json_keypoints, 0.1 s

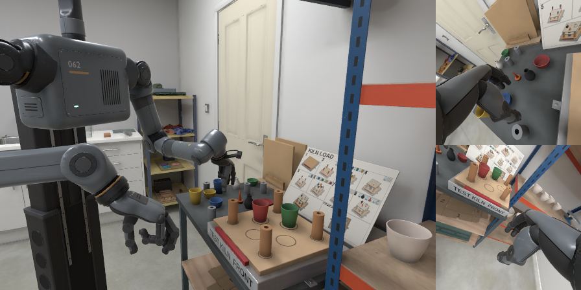R 445 -170 175, 0 0 -100, 82 57 0, 50, tips 17 13 124, 27 80 125, 6 80 125, -13 40 67. L 414 326 132, 1 -1 -100, 13 -99 1, 68, tips 17 -4 124, 27 -89 125, 6 -89 125, -13 -40 66. Base. Camera 782 -541 498, -42 88 -21, 90 43 0
{"right": {"points": [445.8, -169.7, 294.7, 416.4, -189.6, 174.9, 474.1, -150.1, 174.5], "thumb": [17.1, 13.3, 123.9], "index": [26.5, 79.5, 124.9], "middle": [5.6, 80.1, 124.7], "ring": [-13.1, 40.1, 67.1]}, "left": {"points": [412.7, 326.7, 252.4, 419.7, 281.9, 132.9, 408.6, 369.2, 132.0], "thumb": [16.9, -4.4, 123.7], "index": [27.4, -88.7, 124.6], "middle": [5.6, -89.2, 124.7], "ring": [-13.1, -39.9, 66.2]}, "base": [0.0, 0.0, 0.000]}

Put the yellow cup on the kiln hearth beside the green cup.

{"right": {"points": [445.5, -169.4, 294.9, 416.3, -189.4, 175.1, 473.8, -150.0, 174.8], "thumb": [17.2, 13.6, 123.9], "index": [26.4, 79.7, 124.9], "middle": [5.6, 80.0, 124.7], "ring": [-13.0, 40.1, 66.5]}, "left": {"points": [361.9, 341.5, 241.4, 371.3, 298.2, 121.4, 353.4, 384.8, 121.3], "thumb": [17.1, -4.7, 123.7], "index": [27.1, -88.9, 124.5], "middle": [5.6, -89.4, 124.7], "ring": [-13.3, -39.9, 66.3]}}
